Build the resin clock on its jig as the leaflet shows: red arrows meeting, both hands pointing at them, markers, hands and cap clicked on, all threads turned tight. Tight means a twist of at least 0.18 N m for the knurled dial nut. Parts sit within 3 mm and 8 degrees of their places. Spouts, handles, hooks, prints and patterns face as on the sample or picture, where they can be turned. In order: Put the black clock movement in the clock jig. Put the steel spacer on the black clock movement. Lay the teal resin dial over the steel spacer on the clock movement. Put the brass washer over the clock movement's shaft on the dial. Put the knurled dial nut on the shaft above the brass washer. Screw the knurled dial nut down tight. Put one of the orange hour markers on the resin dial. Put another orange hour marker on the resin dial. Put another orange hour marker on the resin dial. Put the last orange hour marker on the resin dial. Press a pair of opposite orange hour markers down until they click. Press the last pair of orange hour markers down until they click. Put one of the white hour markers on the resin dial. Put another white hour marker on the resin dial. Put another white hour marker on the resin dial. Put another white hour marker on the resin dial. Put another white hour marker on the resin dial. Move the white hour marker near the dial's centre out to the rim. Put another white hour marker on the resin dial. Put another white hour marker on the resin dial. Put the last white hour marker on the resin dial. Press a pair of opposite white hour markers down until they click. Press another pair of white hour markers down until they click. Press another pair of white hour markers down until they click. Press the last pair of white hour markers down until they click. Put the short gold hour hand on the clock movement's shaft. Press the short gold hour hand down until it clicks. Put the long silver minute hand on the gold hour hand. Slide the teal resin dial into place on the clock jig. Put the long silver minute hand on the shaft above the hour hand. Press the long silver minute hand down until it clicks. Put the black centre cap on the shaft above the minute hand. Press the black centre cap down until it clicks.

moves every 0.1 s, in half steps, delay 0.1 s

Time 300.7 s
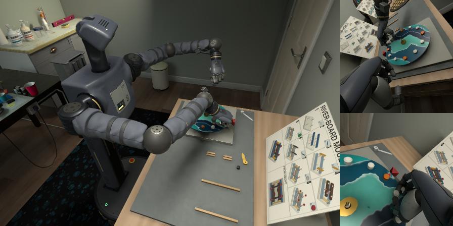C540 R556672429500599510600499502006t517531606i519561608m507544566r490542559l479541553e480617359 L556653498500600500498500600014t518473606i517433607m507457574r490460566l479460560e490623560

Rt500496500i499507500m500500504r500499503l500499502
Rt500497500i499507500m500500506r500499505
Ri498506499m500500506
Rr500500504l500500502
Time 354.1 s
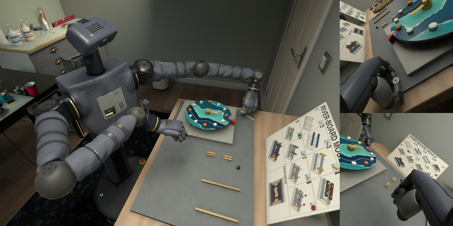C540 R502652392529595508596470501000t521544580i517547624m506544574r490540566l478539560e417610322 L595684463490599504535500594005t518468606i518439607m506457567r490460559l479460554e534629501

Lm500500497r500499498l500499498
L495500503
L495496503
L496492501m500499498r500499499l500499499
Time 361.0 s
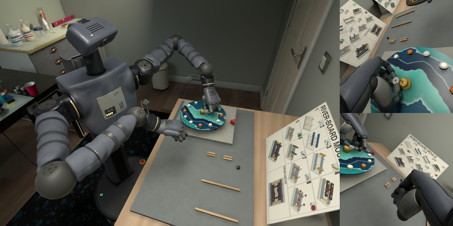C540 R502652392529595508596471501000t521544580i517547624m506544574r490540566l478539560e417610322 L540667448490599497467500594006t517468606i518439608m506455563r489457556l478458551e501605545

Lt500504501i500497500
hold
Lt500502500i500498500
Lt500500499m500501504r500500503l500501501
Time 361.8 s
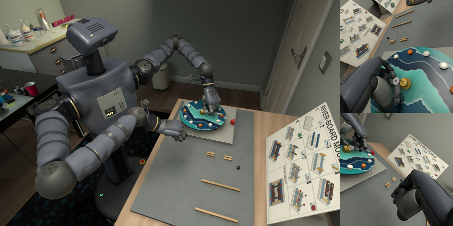C540 R502652392529595508596471501000t521544580i517547624m506544574r490540566l478539560e417610322 L540667448490599497467500594010t517471606i517435608m506457571r490459562l479461556e501605545

L496482505492500498500m500500502r500500502l500500502
L496478507492498498500t500495501i501505500m500500502r500500503l500500504
L496486505
Lt500496500i501505500
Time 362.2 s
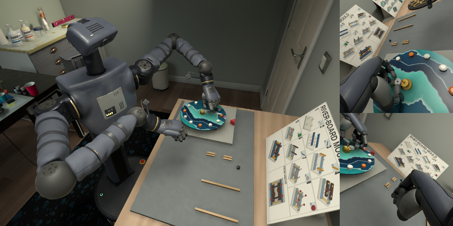C540 R502652392529595508596470501000t521544580i517547624m506544574r490540566l478539560e417610322 L539663449492599492466505594005t517468607i518439608m506457574r490459566l478461559e498604546

Li500505500
Lt500499500i500504500l501500500
Lt500498500i500503500
Lt500497500
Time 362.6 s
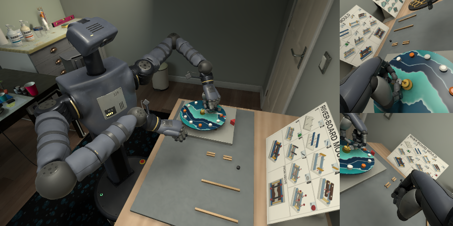C540 R502652392529595508596471501000t521544580i517547624m506544574r490540566l478539560e417610322 L540663449491599492466504594000t517465607i518443608m506457574r490459566l479461560e498604546

Lt500497500
Lt500500499i500502499
Lt500499498i501504498m500500498r500500498l500500499
Lt500501500i500501500m500500501r500501500l501500500
Lt500498499i500502499m500499500r500500499l500500499
Lt500499501i500498501m500500501r500500501l500500501
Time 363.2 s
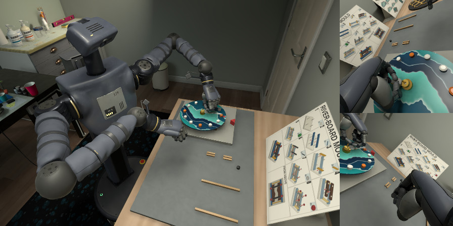C540 R502652392529595508596471501000t521544580i517547624m506544574r490540566l478539560e417610322 L540663449491599492466504594000t517463606i519445608m506457574r490460565l479461559e498604546

L497502501
L496504501501502498500m500500501
L496506501
L497508501
L497512501
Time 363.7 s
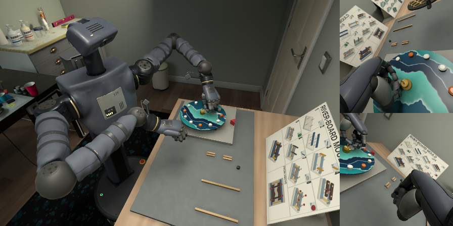C540 R502652392529595508596471501000t521544580i517547624m506544574r490540566l478539560e417610322 L539664449492599493467504594000t518462606i519444608m506457574r490460566l478461560e498604546

L497518503
L497520503
L496526505
L497530503i500502500l500500499
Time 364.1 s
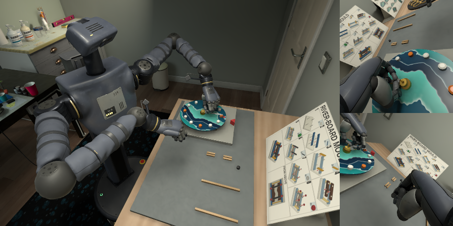C540 R501652392530595508595470501000t521544580i517547624m506544574r490540566l478539560e417610322 L539665448493599492467505594000t517461605i519443607m506456574r490460566l478461560e498604546

Lt501498500i500504499m500500498r500500498l500500498
Lt501495499i500506498m500500497r500500497l501500497
Lm500500497
Lt501496501i500503500m500500497r500500497l501499497
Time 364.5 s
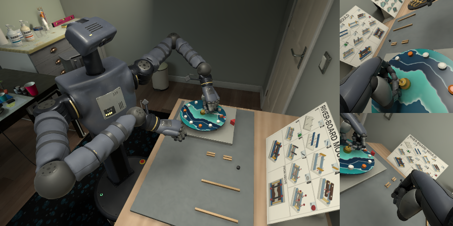C540 R501652392530595508595470501000t521544580i517547624m506544574r490540566l478539560e417611322 L539666448493599492467506594000t517461603i519446605m506456573r490460564l478461558e498604546

Lm500500497r500500497
L498526506
L498530506m500500497r500500497l500500498
L498536506m500500497l500500498
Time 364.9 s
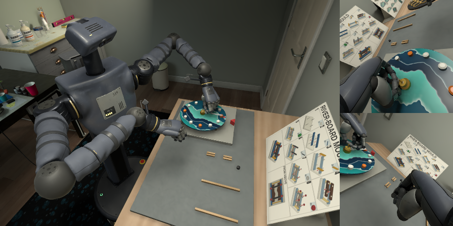C540 R501652392530595508595470501000t521544580i517547624m506544574r490540566l478539560e417611322 L539666448493599491467506594000t517459602i519446604m507456569r490460561l479460555e498604546

L498540508m500500497r500499497l500499498
L498542508m500500497r500499497l500499498
L499542510i500503502m500500497l500499498
hold
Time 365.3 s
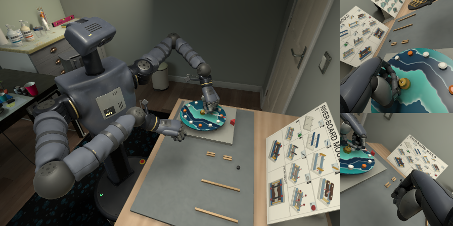C540 R501652392530595508595470501000t521544580i517547624m506544574r490540566l478539560e417611322 L539667448494599491467507594000t517459601i520447602m507456565r490459557l478459552e498604546

L499536508m500499498r500499499l500499499
L502536507
L501536504
hold
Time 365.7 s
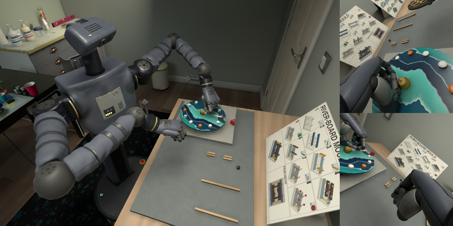C540 R501652392530595508595470501000t521544580i517547624m506544574r490540566l478539560e417611322 L539667448493599491467507594000t517459601i520447602m507455563r490458556l478458551e499604546

L499536504
L496536505
L494536506
L495536509
hold
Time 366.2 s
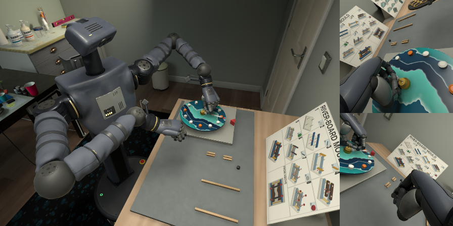C540 R501652392530595508595470501000t521544580i517547624m506544574r490540566l478539560e417611322 L539667448494599491467507594000t517459601i520447602m507455563r490458556l478458551e498604546

L497536510
L498536508
L498536506
hold
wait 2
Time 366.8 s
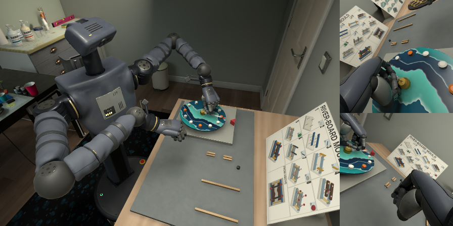C540 R501652392530595508595470501000t521544580i517547624m506544574r490540566l478539560e417610322 L539667448493599491467507594000t517459601i520447602m507455563r490458556l478458551e499604546

L498540508
L498542508
L498546508
L498548508
L497548510
L498548512
